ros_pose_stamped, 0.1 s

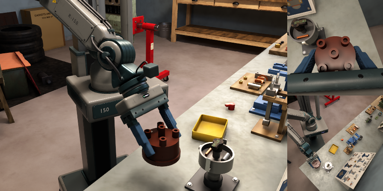R 613 -97 131, 62 20 -76, 28 -96 -2, 79. Camera 1053 -388 490, -79 44 -42, 48 88 0
pose: {position: {x: 0.6128, y: -0.0967, z: 0.1308}, orientation: {x: -0.930, y: -0.129, z: -0.339, w: 0.060}}
gripper: {position: 0.0788}

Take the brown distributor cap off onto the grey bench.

pose: {position: {x: 0.6056, y: -0.1097, z: 0.0957}, orientation: {x: -0.931, y: -0.118, z: -0.341, w: 0.053}}
gripper: {position: 0.0599}
